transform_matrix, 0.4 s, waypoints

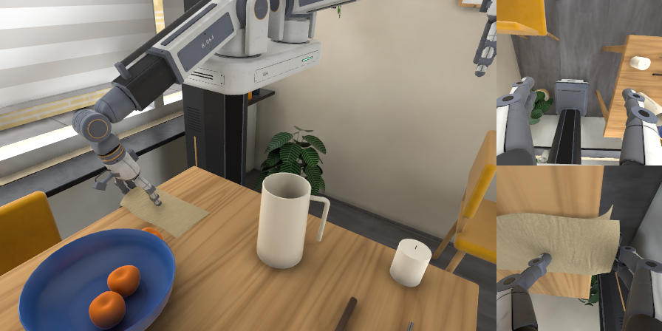R 22 -550 729, 11 34 -93, -99 0 -12, 84, tips 0 -51 145, 12 50 147, -12 50 147. L 666 -80 1104, 0 0 -100, 0 -100 0, 126, tips 0 75 145, 12 -74 147, -12 -74 147. Camera 646 -978 1243, -48 72 -50, 82 57 3
right matrix: 0.046 -0.993 0.113 0.022 -0.939 -0.004 0.344 -0.550 -0.341 -0.122 -0.932 0.729; gripper: 0.084; thumb: 0.000 -0.051 0.145; index: 0.012 0.050 0.147; middle: -0.012 0.050 0.147
left matrix: 1.000 0.001 -0.001 0.666 0.001 -1.000 0.002 -0.080 -0.001 -0.002 -1.000 1.104; gripper: 0.126; thumb: 0.000 0.075 0.145; index: 0.012 -0.074 0.147; middle: -0.012 -0.074 0.147

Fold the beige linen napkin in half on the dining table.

right matrix: 0.033 -0.996 0.082 0.022 -0.939 -0.003 0.343 -0.553 -0.342 -0.088 -0.936 0.727; gripper: 0.092; thumb: 0.000 -0.056 0.145; index: 0.012 0.054 0.147; middle: -0.012 0.054 0.147
left matrix: 1.000 0.001 -0.001 0.666 0.001 -1.000 0.001 -0.079 -0.001 -0.001 -1.000 1.104
